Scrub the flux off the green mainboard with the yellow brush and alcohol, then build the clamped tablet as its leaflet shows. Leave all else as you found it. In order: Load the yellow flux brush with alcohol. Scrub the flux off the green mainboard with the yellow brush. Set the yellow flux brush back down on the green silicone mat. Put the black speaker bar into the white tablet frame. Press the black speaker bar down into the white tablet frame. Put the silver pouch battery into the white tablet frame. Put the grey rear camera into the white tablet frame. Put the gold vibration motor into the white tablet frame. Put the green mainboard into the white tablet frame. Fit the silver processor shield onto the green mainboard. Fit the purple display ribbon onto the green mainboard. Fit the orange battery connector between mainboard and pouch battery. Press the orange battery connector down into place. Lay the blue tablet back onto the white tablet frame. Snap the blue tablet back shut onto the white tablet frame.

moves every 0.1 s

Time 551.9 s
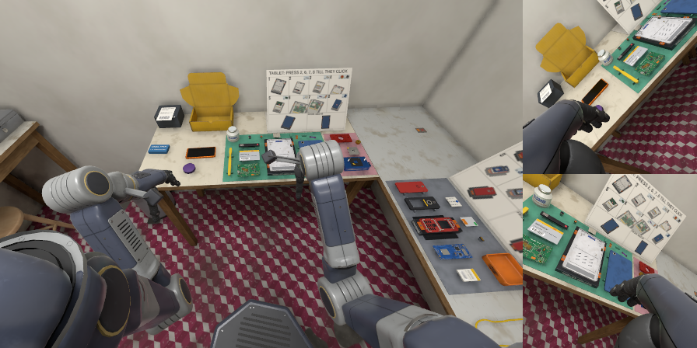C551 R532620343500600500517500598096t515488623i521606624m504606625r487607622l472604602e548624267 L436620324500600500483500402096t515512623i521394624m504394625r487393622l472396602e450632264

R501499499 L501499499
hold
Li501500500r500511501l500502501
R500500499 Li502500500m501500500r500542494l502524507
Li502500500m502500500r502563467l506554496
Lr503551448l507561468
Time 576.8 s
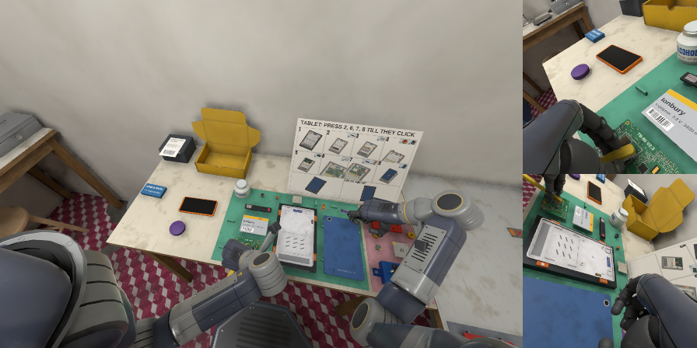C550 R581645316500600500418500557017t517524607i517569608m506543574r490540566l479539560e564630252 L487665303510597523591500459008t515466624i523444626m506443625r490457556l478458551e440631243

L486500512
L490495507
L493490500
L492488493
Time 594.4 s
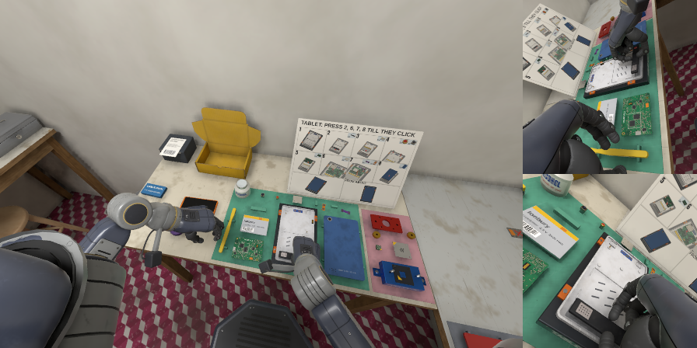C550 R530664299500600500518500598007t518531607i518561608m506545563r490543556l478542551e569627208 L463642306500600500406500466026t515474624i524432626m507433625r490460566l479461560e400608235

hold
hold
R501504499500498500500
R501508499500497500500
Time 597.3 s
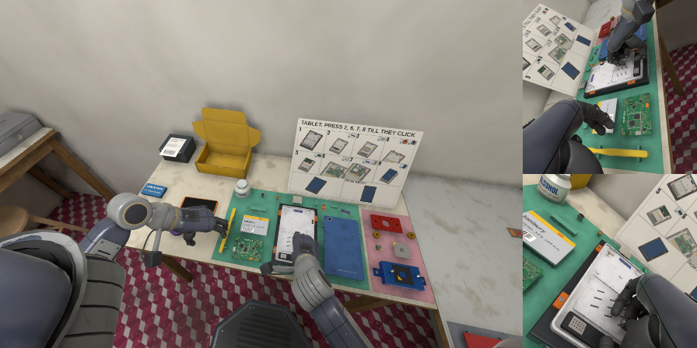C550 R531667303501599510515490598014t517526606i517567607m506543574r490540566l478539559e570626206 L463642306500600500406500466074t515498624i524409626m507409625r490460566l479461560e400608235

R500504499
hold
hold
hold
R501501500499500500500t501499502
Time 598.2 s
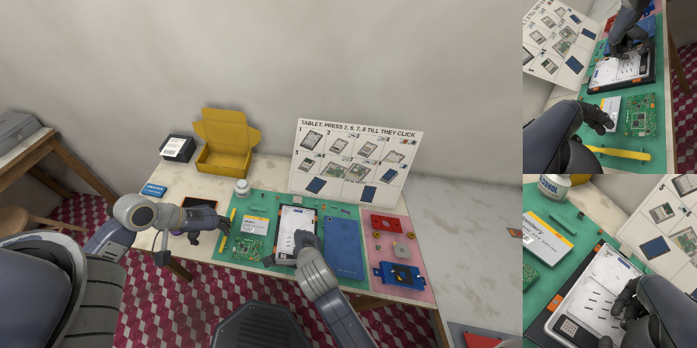C550 R532663304500600502513498599014t517526607i517567607m506543574r490540566l478539559e568628209 L466644308500600499410499457074t515498624i524409626m507409625r490460566l479461560e402609236

R520487503497487500500 L526513516500478500500
R530488505499481500500 L530515519500474500500
R539487507500476500500 L533515520501472500500
R544486508500473500500 L533516521501471500500
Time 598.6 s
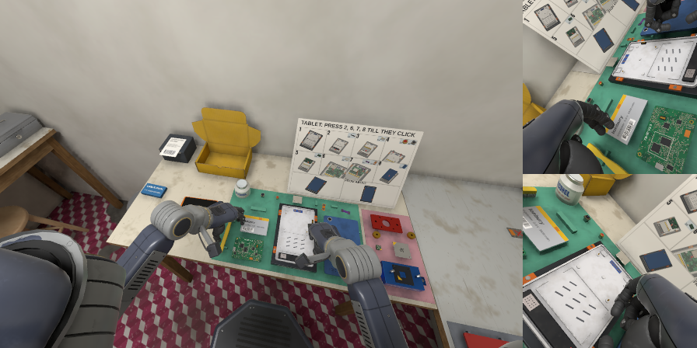C550 R544658306500600499488501599014t518526606i517567607m506543574r490540566l478539559e565628208 L478650315500600499430499429074t515498624i524409626m507409625r490460566l479461560e414620239

R545485508500472500500 L533516522501471500500
R545485509500471500500 L531516522501472501500
R546484509501470500500 L529515520501474501500
R545485509501470500500 L525512516500477500500
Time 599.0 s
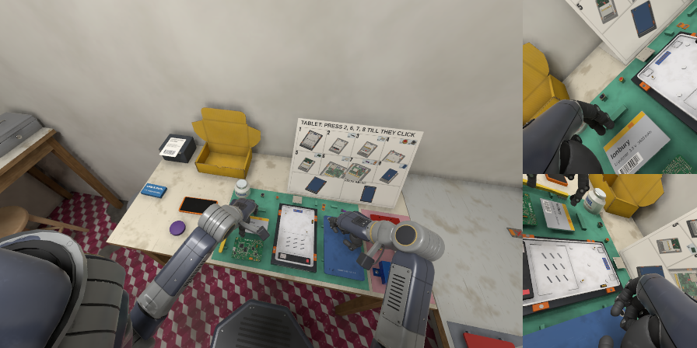C550 R567651311500600500442500582014t517526606i517567607m506543574r490540566l478539559e555632226 L493658326500600499469499405074t515498624i524409626m507409625r490460566l479461560e434630244

R541486508500472500500 L518508511500483500500
R534487506499477500500 L511505506501490500500
R523491503499484500500 L505502502501496500500
R515494502500490499500e516495519 L501500499
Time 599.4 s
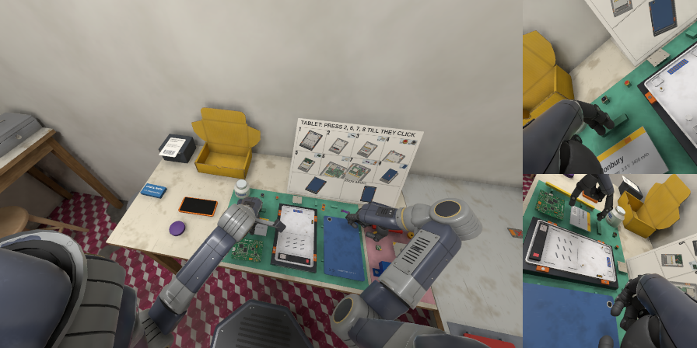C551 R579647313499600501420499561014t517526606i517567607m506543574r490540566l478539559e554630253 L497660329500600500482500402074t515498624i524409626m507409625r490460566l479461560e442632246

R509496501500494499500e520499502
R504498499e513500498
hold
hold
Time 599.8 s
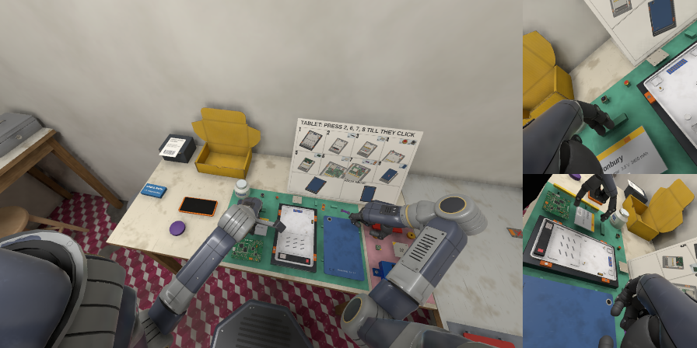C550 R581646314499600500418499558014t517526606i517567607m506543574r490540566l478539559e559630254 L497660329500600500482500402074t515498624i524409626m507409625r490460566l479461560e442632246

hold
hold
L499500499
R499500499 L498500500
hold
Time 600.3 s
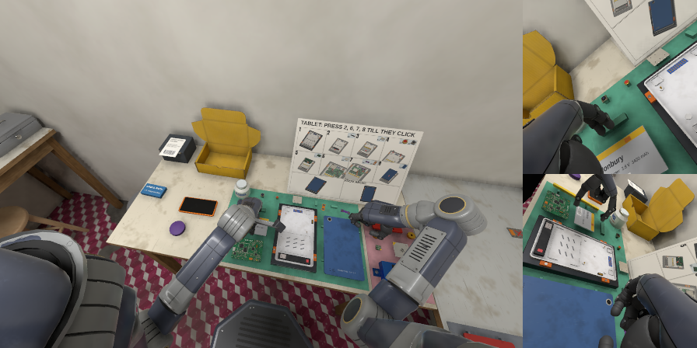C551 R581646314500600500418499558014t517526606i517567607m506543574r490540566l478539559e559630254 L496660329500600500482500402074t515498624i524409626m507409625r490460566l479461560e442632246

hold
hold
L500508498
L500516498
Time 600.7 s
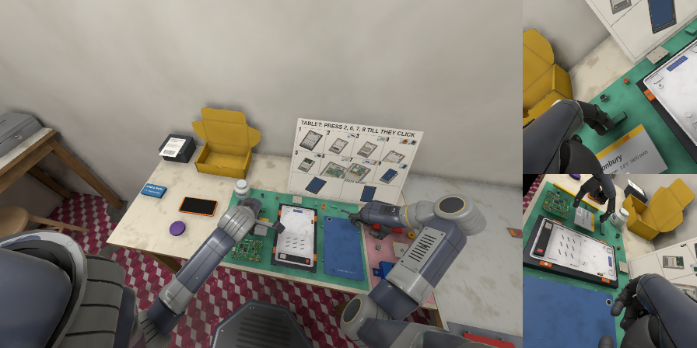C551 R581646314500600500418499558014t517526606i517567607m506543574r490540566l478539559e559630253 L496663329500600500482500402074t515498624i524409626m507409625r490460566l479461560e441632246

L499515499
L499512499
L500509499
L500507499
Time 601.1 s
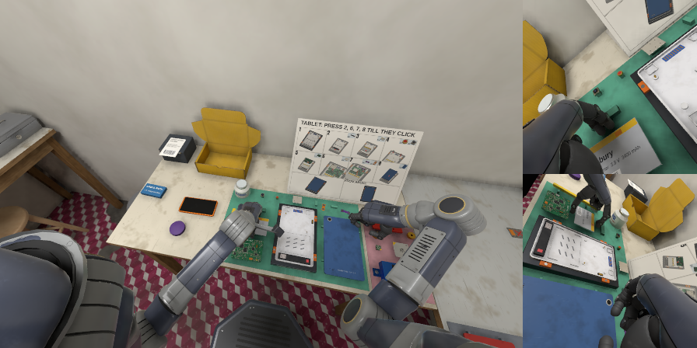C551 R581646314500600500418499558014t517526606i517567607m506543574r490540566l478539559e559630253 L496668329500600500482500402074t515498624i524409626m507409625r490460566l479461560e439631245

hold
L499501499
hold
hold
Lt500496500i500503500m500504500
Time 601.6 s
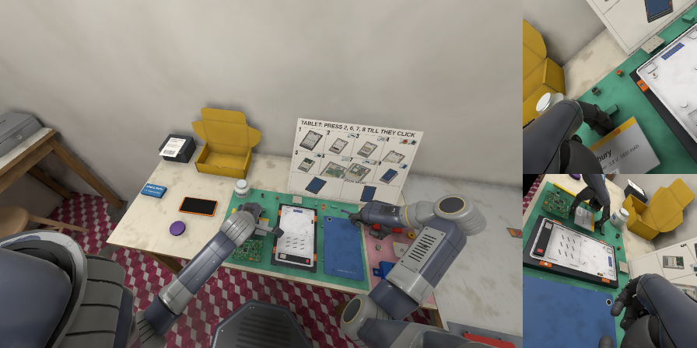C551 R581646314500600500418499558014t517526606i517567607m506543574r490540566l478539559e559630253 L496669329500600500482500402074t515498624i524409626m507409625r490460566l479461560e439631245

Lt500495500m500505500
Li500503500m500505500
Lt500496500i500503500m500505500
Lt500501500i500504500m500505500
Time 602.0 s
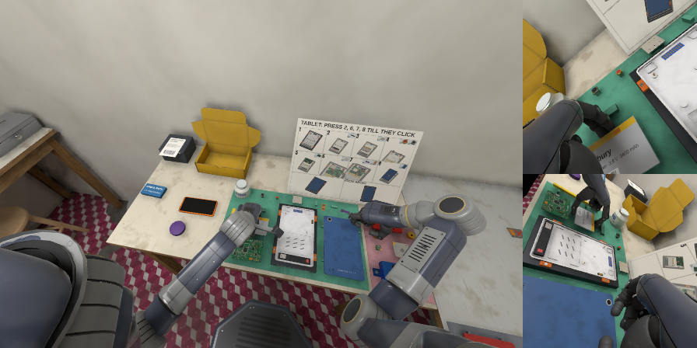C551 R581646314500600500418499558014t517526606i517567607m506543574r490540566l478539559e559630253 L496669329500600500482500402065t515494624i524412626m507414626r490460566l479461560e439631245

Lm500500499
Li500504500m500499500
Li500504500m500499500
Li500499500
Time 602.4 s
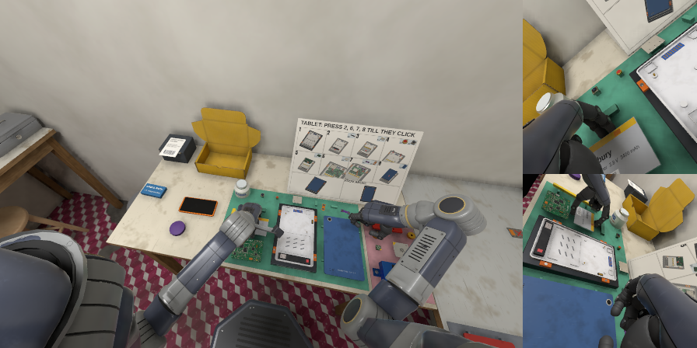C551 R581646314500600500418499558014t517526606i517567607m506543574r490540566l478539559e559630253 L496669329500600500482500402065t515495624i524416626m507414625r490460566l479461560e439631245

Lt500494500i500501500m500503500r500500499
Lt500488500i500503500m500505499r500500497l500500497
Lt500486500i499506500m500507499l501500497
L500499499r500500497
L500495499t500487499i499508499m500507499r500500497l501499498
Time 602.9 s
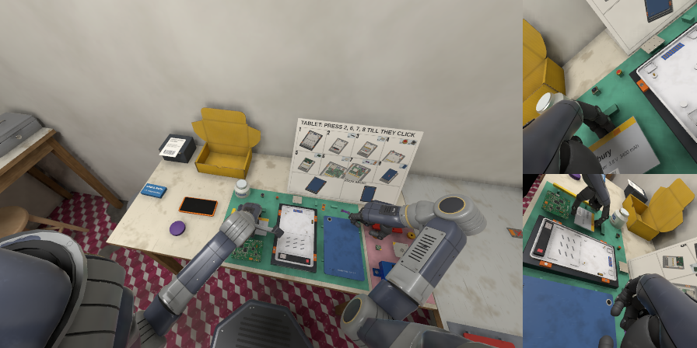C551 R581646314500600500418499558014t517526606i517567607m506543574r490540566l478539559e559630253 L496669329500600500482500402062t515493625i524416626m507416625r490460563l479461557e439631245

L500489499l500500498
L500483499t501487499r500500497l500500498
L503480498i500506500r500500497l500500498
L511483494
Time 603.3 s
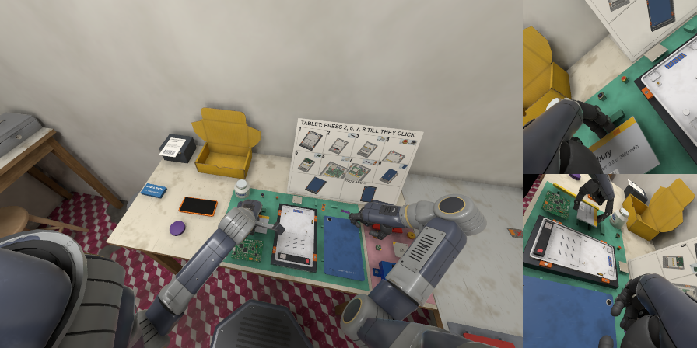C551 R581646314500600500418499558014t517526606i517567607m506543574r490540566l478539559e560630253 L497662328500600500482500402061t515493624i523417625m507416625r490460560l479460554e441632246

L520490489499500501500r500499497l500499498
L530496484498500501500
L538500481498500500500
L541501479498500500500m499507499r499499499l500499499
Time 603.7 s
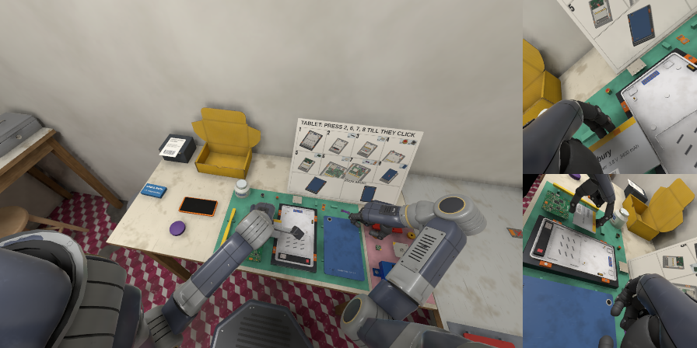C551 R581646314500600500418500558014t517526606i517567607m506543574r490540566l478539559e559630253 L510660322500600498482498402061t515493624i524416626m507416625r491459557l479459552e448633248

L541501478498500501500
L539501479498500501500
L534501482498500500500r500499499e526499500
L525500486
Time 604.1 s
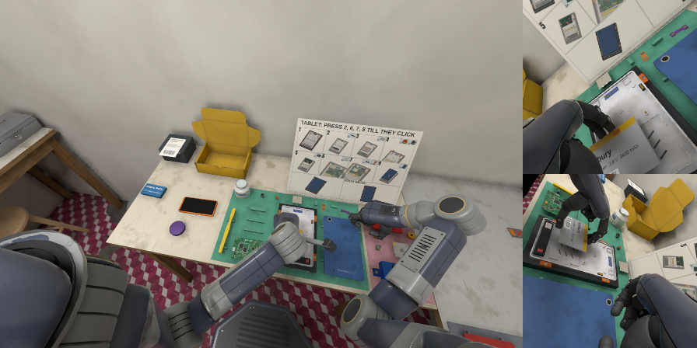C551 R581646314500600500418499558014t517526606i517567607m506543574r490540566l478539559e559630253 L527661314499600495483495402061t515493624i524416626m506416625r490458556l478458552e459633250

L516500490499500500500
L507500496
L502499498
hold
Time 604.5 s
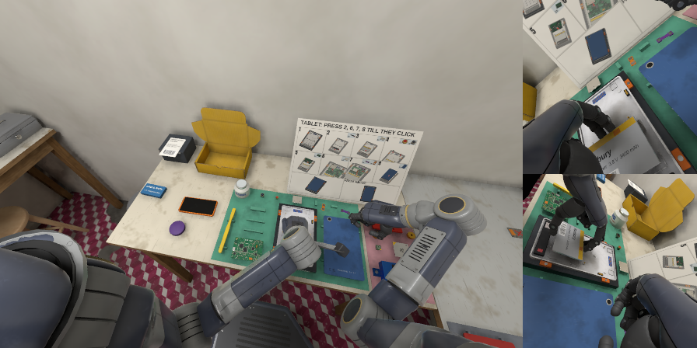C551 R581646314499600500418499558014t517526606i517567607m506543574r490540566l478539559e559630253 L531661311498600494483494402061t515493624i524416626m506416625r490457556l478458551e463632250

hold
L499503500500501499500
L499506500500502499500
L499506500
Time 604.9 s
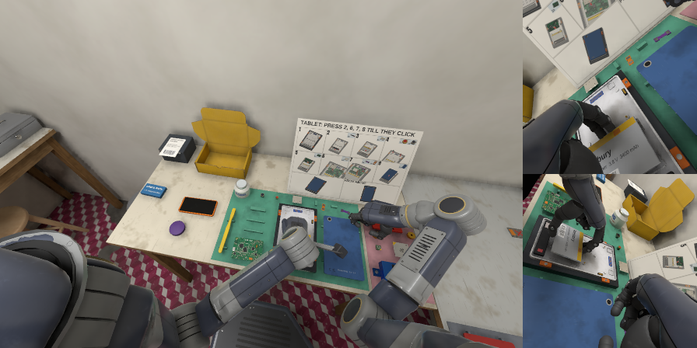C551 R581646314499600500418499558014t517526606i517567607m506543574r490540566l478539559e559630254 L531662311499600494481494402061t515493624i524416626m506416625r490457556l478458551e462632250

L499504500
L499502500
hold
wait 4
Rt500502500i500499500 Lt500493500i500504500m500503500
